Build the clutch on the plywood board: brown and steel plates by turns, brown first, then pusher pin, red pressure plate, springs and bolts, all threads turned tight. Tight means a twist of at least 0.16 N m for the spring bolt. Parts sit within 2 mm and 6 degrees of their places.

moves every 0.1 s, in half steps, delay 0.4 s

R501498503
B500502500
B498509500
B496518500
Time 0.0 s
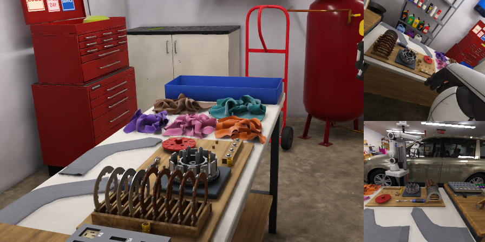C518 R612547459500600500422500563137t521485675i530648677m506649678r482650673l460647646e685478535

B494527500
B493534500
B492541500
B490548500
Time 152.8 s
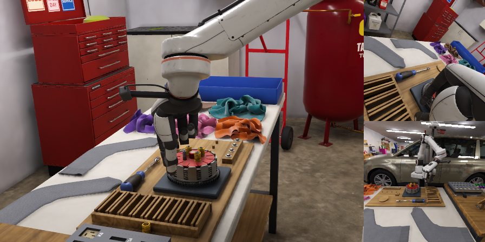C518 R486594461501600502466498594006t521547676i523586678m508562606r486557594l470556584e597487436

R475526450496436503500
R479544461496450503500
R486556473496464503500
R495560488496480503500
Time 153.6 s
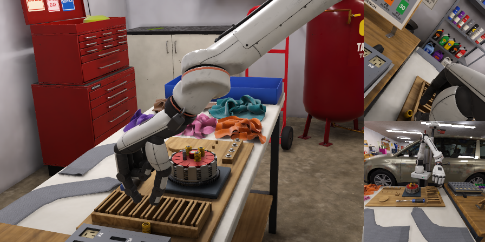C518 R475604441500600502406500535006t521547676i523586678m508562606r486557594l470556584e597487437

hold
hold
R502498501
R502502501t500498500i499502500
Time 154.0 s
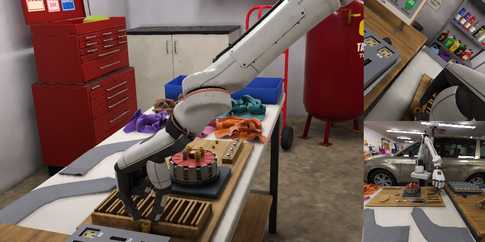C518 R475612440499600500405499532006t521547676i523586678m508562606r486557594l470556584e594488438

R502506501
R502512501
R502520501
R502522501
R502516501
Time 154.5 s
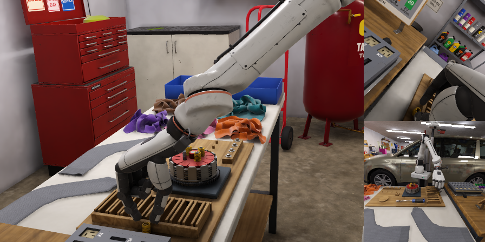C518 R475613440499600500405499532008t521546676i523587678m508562606r486557594l470556584e593489438

R502508501
Ri501501500
Rm499500500
hold
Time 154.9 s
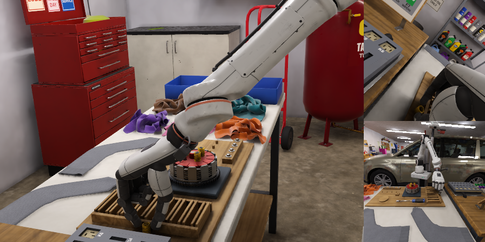C518 R475617440499600500405499532009t521545676i523587678m508562606r486557594l470556584e591490437

Ri500501501
Rt500504501i500498501
Rt500504500
Rt499505500i500495500
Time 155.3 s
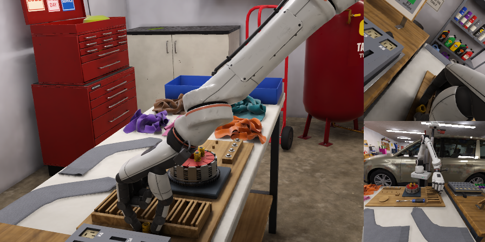C518 R475618440499600500405499532009t522545676i524587677m507562606r486557594l470556584e590490437

Rt499506500i500494500
Rt500502500i500497500
Rt500504498i500496498m500499499r500500499
Rt501507497i501493497m501499495r500500496l500500496
Ri500494497l501500496
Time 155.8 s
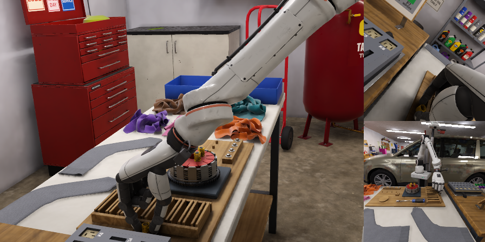C518 R475618440499600500405499532004t521549677i524585679m507562606r486557594l470556584e590490437

R504498502t500508498i500493498m501500495r500500496l501501496
Rm501500495r500500496l501501496
R504496502t500505499i500496499r500500496
R504492502i500495499m500500496r500501496l500501497
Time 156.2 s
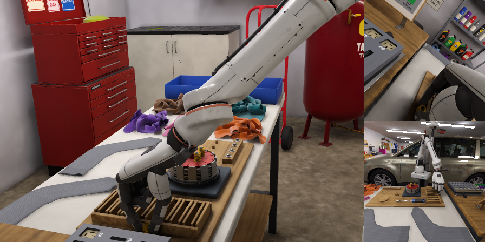C518 R475618440499600500405499532002t522549677i524583678m508562604r486557592l470556583e590490437

R504480502t500506498i500494498m500500496l500501498
R502464501t500507498i501492498m500500496r499501497l500501498
R504450506500502500500t499508498m500501496r499501497l500501497
R507444512501504498500i501493498m500501497
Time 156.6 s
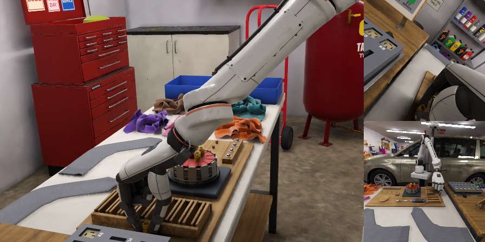C518 R475618440499600500405499532002t522550677i523584678m509562597r486557586l470557577e591490437

R512444530501512498500t500505499i501496499r500502499l500500499
R521454553500522500500t501506498i501495498m500500501l501500501
R529464577500530500500t501507498i501493498m500500501
R536470595500536500500t501508498m500500499r500501499l501500500
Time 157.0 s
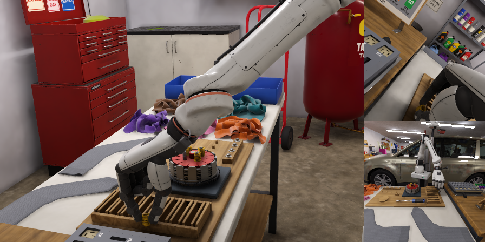C518 R475611441499600500406499533002t521550676i523583678m509562593r486558583l469558575e594488438

R539472603501540498500t501509498i501491498r499501498l500500499
R541474604501542498500i501490497m500501498l500500498
R540474606501542498500t501510497m500501498r500501498
R541476607501542498500l500501499
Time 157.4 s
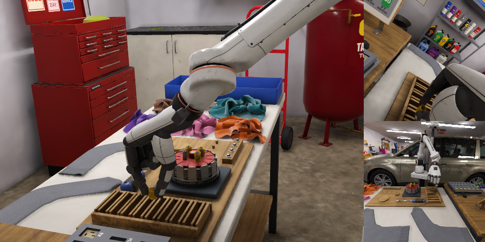C518 R480600454499600500413499550002t521550676i523583678m509563592r486560582l470559574e603484440

R538476601503540499500r500501499
R535480593504536497500
R528488576504530497500
R519496552503520499500
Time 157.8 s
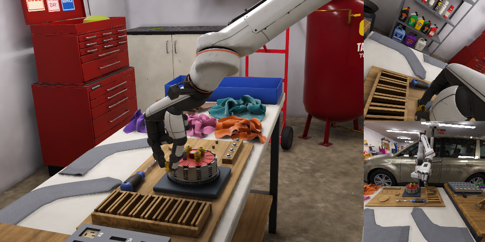C518 R488595474499600500430500571002t521550677i523583678m509564590r485560580l469559573e606483443

R511498528503512499500
Rt500508498i501492497
Rt500507498
R503500499t500504499i500496499m500499501r500500501l501499501
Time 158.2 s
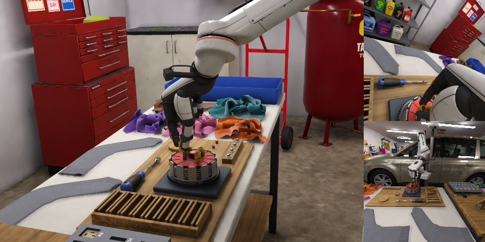C518 R496591495499600500453500588002t521550676i523583678m509564589r486561580l469560572e607483446

Rm500499503r500499502l501499502
Rm500499504r500499503l501498503
R500502500i501494498r500499503
R501506498
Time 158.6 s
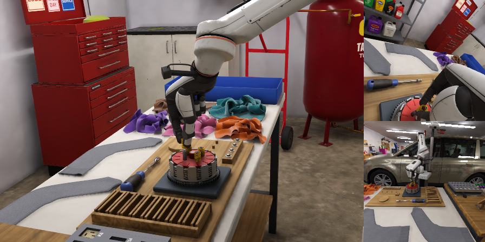C518 R496591497500600500456499590003t520550677i523583678m509564589r486561580l469560572e607483446

R501510498502500501500
R501512498i501495499m500500502l501500501
R501516498
R502518501
